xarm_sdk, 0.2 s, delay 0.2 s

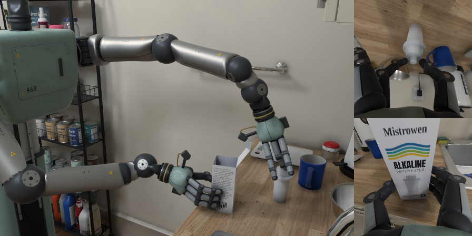R 680 123 52, 95 22 -21, 23 -97 0, 62, tips 0 -41 145, 23 38 147, 0 38 147, -23 38 147. L 841 243 131, 44 6 -90, -19 98 -3, 24, tips 0 23 145, 23 -99 133, 0 -19 146, -23 -102 130. Camera 977 -658 558, -46 83 -32, 87 49 0
right.set_servo_cartesian([679.8, 122.9, 52.3, -179.2, -77.8, 12.2])
right.set_gripper_position(415)
right.move_thumb(0.0, -41.4, 144.7)
right.move_index(23.0, 37.8, 146.6)
right.move_middle(0.0, 37.9, 146.6)
right.move_ring(-23.0, 37.9, 146.6)
left.set_servo_cartesian([841.2, 243.0, 131.2, -178.3, 26.3, -168.4])
left.set_gripper_position(160)
left.move_thumb(0.0, 22.7, 144.7)
left.move_index(23.0, -98.7, 132.7)
left.move_middle(0.0, -18.7, 145.7)
left.move_ring(-23.0, -101.8, 129.9)

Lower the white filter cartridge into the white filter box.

right.set_servo_cartesian([679.6, 123.1, 52.5, -179.3, -77.8, 12.3])
right.set_gripper_position(315)
right.move_thumb(0.0, -35.9, 144.2)
right.move_index(23.0, 35.7, 145.9)
right.move_middle(0.0, 35.6, 145.9)
right.move_ring(-23.0, 35.6, 145.9)
left.set_servo_cartesian([841.0, 243.2, 131.4, -178.3, 26.3, -168.5])
left.set_gripper_position(95)
left.move_thumb(0.0, 16.7, 144.9)
left.move_index(23.0, -102.2, 129.8)
left.move_middle(0.0, -13.6, 146.5)
left.move_ring(-23.0, -102.3, 128.4)
